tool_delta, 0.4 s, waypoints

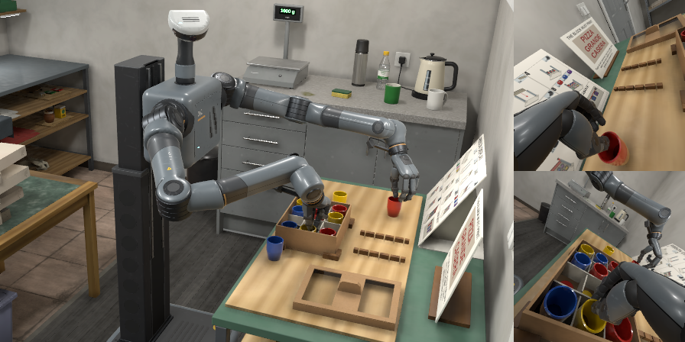R 200 802 1579, 0 99 11, 48 -10 87, 0, tips 17 39 123, 24 53 125, 6 52 124, -13 42 57. L 508 787 1789, -4 100 -6, -44 4 90, 18, tips 16 -30 123, 25 -65 124, 6 -64 125, -13 -41 66. Base. Camera 878, 2 37 93, 100 -5 0

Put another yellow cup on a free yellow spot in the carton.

R500500500500500500503t500496500i500504500m500504500r500500500 L499501519499500500489t500495500i500505500m500507500r500500500 B500500500
